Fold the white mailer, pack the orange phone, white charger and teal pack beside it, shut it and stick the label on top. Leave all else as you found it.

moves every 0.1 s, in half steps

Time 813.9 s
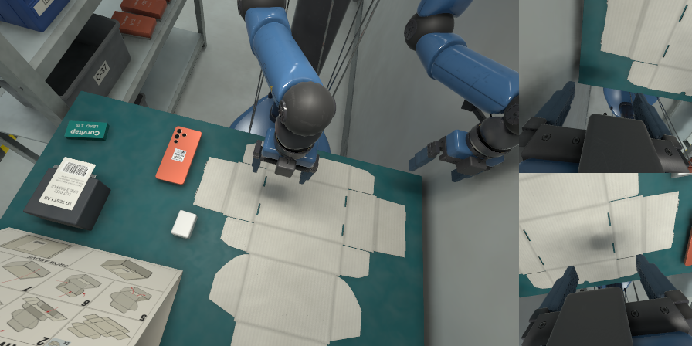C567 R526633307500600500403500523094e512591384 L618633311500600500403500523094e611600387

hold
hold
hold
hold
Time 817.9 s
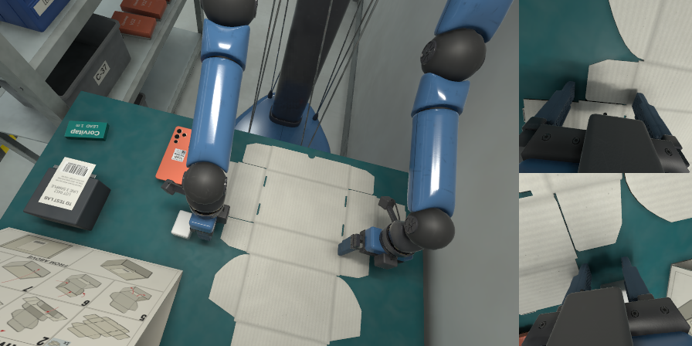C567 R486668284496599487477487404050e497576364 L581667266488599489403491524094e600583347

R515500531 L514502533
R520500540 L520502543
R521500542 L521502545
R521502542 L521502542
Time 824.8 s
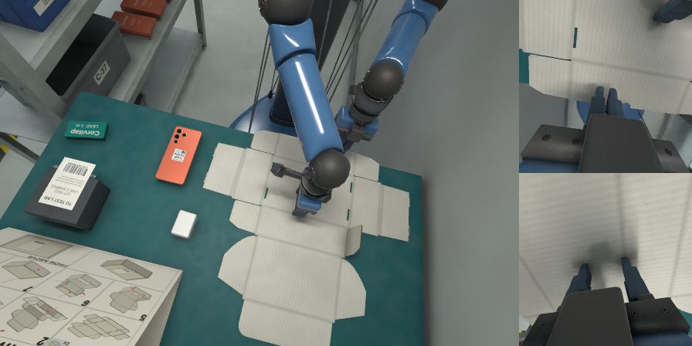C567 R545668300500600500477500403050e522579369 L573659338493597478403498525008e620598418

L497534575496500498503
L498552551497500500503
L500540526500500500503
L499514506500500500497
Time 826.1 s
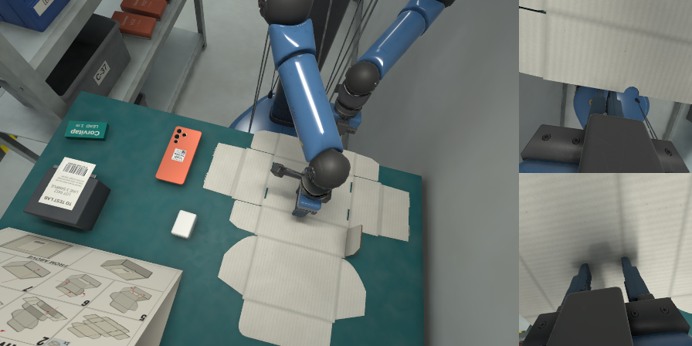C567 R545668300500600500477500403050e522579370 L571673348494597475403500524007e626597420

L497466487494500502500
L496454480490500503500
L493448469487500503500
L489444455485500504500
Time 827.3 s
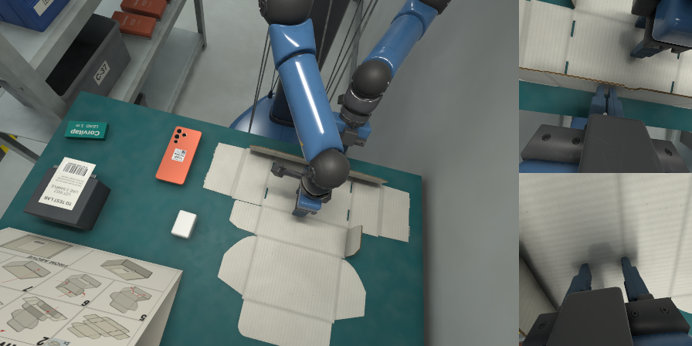C567 R545668300500600500477500403050e522579369 L565656324489590457403500524007e618599414

L554496541523500494500
L565494561520500496500
L563498562513500497500
L565508555510500497500
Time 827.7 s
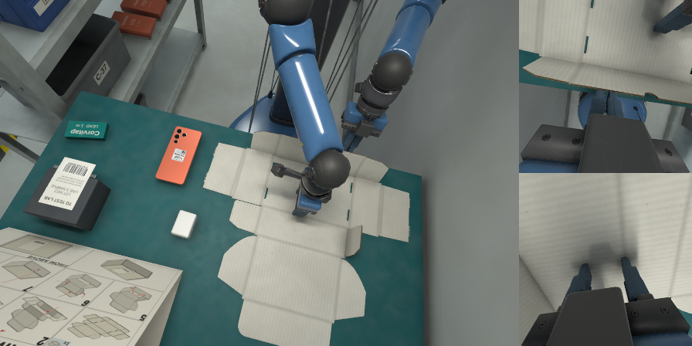C567 R545668300500600500477500403050e522579369 L578655336492595470403499524007e621597423

L570518541509500498500
L571532517509500498500
L572544493510500497500
L570550482510500497500
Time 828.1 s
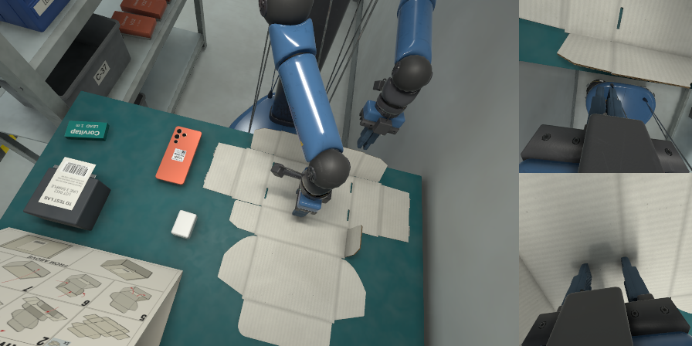C567 R545668300500600500477500403050e522579369 L594661341493597477403499524007e616595431

L562542475507500496500
L531500452
L499460426503500497500
L487456415507500496500
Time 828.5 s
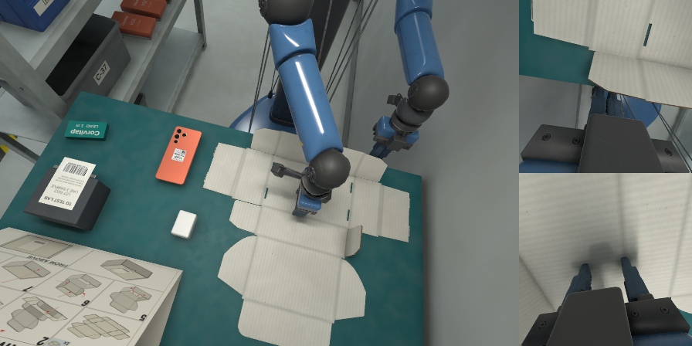C567 R545668300500600500477500403050e522579369 L601662331495598480403499524007e611598422

L487474415512498496500
L484492423513498497500
L474500436513500497500
L460500458512500496500
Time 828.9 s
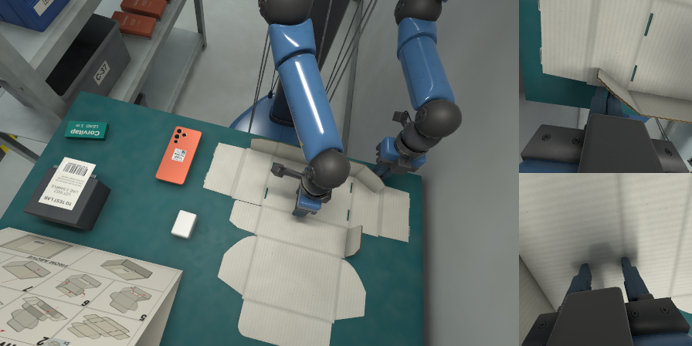C567 R545668300500600500477500403050e522579369 L597658316497599489403499524007e609601401

L448498480510500497500
L442496501
L441498517
L446508531
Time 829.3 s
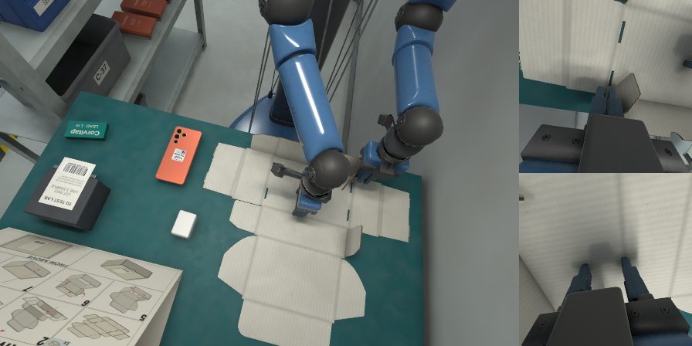C567 R545668300500600500477500403050e522579370 L585657315499600493403500524006e608600395

L458522540
L470536540
L482544535
L492532519
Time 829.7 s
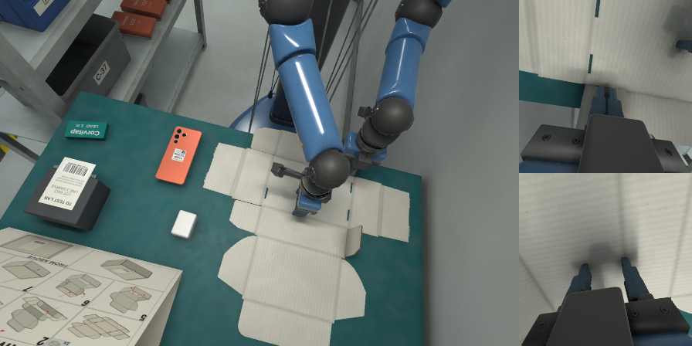C567 R545668300500600500477500403050e522579369 L578663324499600493403500524006e609601401

L497518505
hold
hold
hold
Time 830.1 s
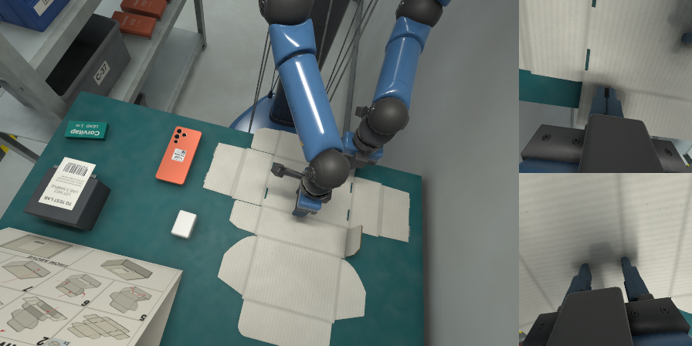C567 R545668300500600500477500403050e522579369 L578665325499600494403500524006e610601402

R492494509499516498493 L496502488500516500500
R481470518496530498486 L492502478502532499500
R463466527495536497500 L491502474502536499500
R446482541495536497478 L491500476500536500500
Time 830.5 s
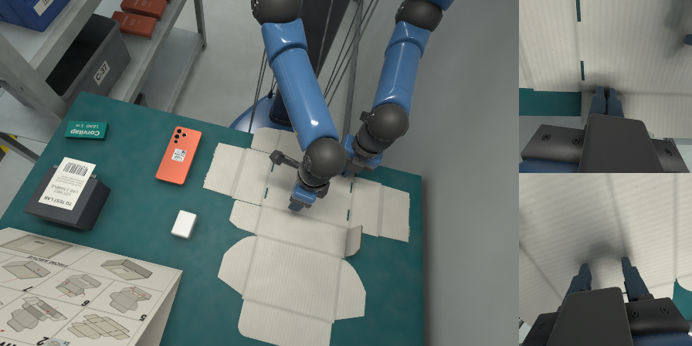C567 R541664303501600498460498408050e518587379 L576665322498600495409500542007e608601398

R438492548496536498500 L491498479499536498500
R438496548497536497482 L492498481500536497500
R443498547497536497500 L494498479502538499500
R443498547496536498493 L494498479500538500500
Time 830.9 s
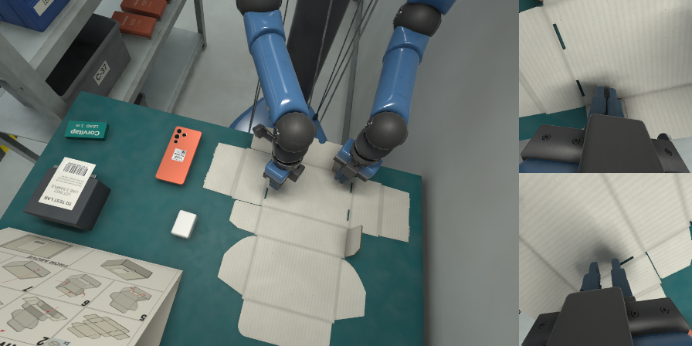C567 R528663314502600494436497423021e511595395 L574664317498600496425501566007e606600393

R441498545496536498500 L492498478500536500500
R440500546496536498494 L489498480502536499513
R441500545496534498500 L488498482500536497500
R443498547496534498500 L488500482500536497526
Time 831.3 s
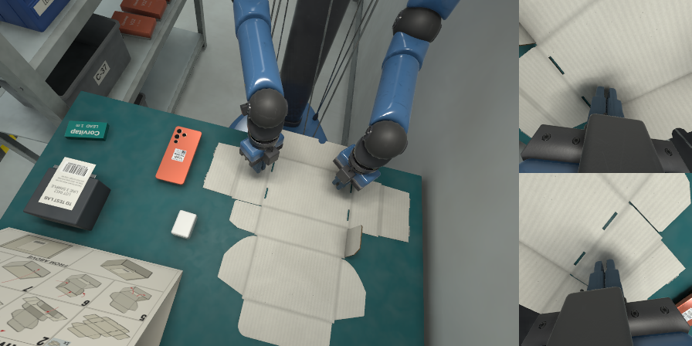C567 R515662324502600490418496443006e506599409 L572664313498600497446501584007e604600388

R445498550496536498500 L486500483502538499500
R453500554496536498500 L486500486502538499532
R470500561496534498500 L485500484500536500500
R485502567496534498500 L483500485500536500517
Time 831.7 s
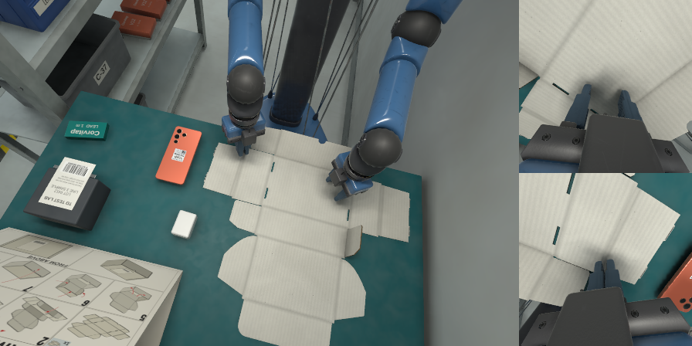C567 R506662336501599487406496467006e504601424 L569664309498600499473501596045e601599383

R501502571496536498500 L483500485500536497500
R514502571495536497500 L484502487500536497512
R520504569495534497500 L484504487500536500500
R525506565496534498500 L486508489502536499500
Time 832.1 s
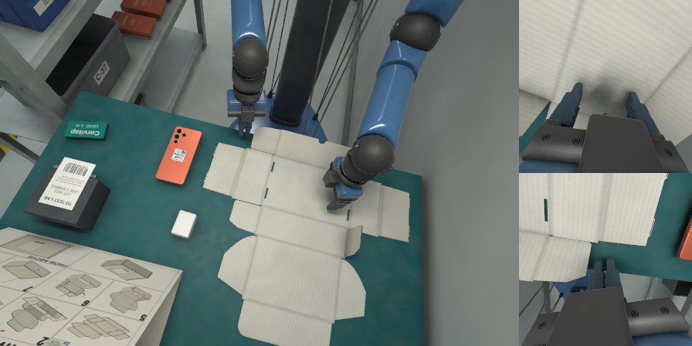C567 R508662351499598483400498494006e503599441 L565665306499600500501500600071e599597378

R537510555496534498500 L491512492502536499500
R550516539496534498500 L495518497500534500500
R564522512497530497500 L497526500500522500500
R568524491497522497500 L499528498
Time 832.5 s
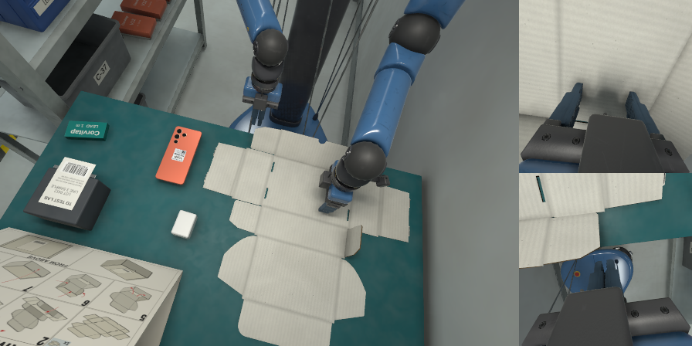C567 R518666360495598481402499519006e497598447 L564668305500600500524500597069e597596376

R545514486499512498500 L501524502
hold
hold
hold
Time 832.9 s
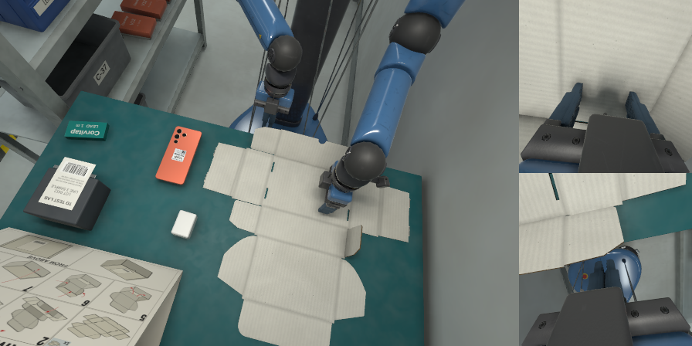C567 R524667359494598480403499525006e497599443 L564668305500600500525500597070e597596375

hold
hold
R501502494 L501524502
R499502493
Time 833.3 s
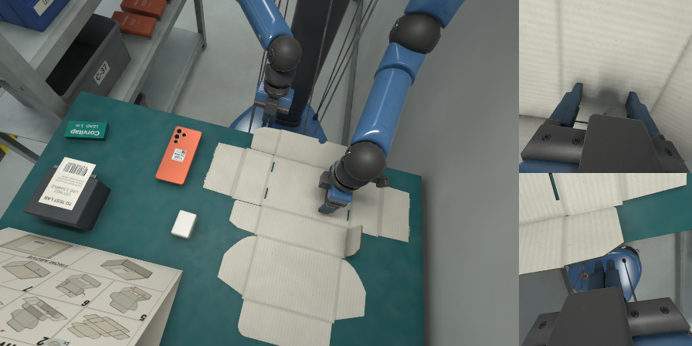C567 R524667358495598480403500525006e497599443 L564668305500600500525500597070e597596375

hold
hold
hold
R490472459
R479448424500500497500
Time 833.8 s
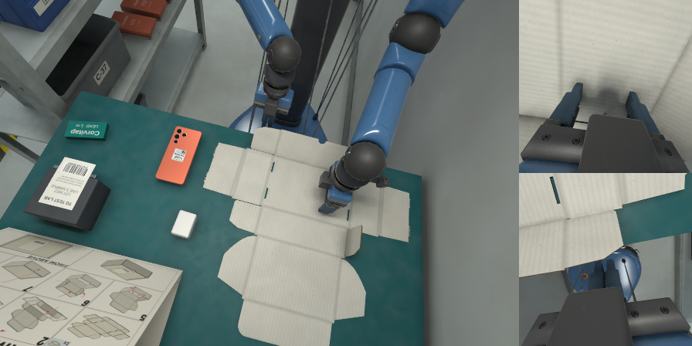C567 R523665355495598480403500525006e498599441 L564668305500600500525500597070e597596375

R472454415506500498500
R470476416512500498500
R480490421513500497500
R493500431513500497500
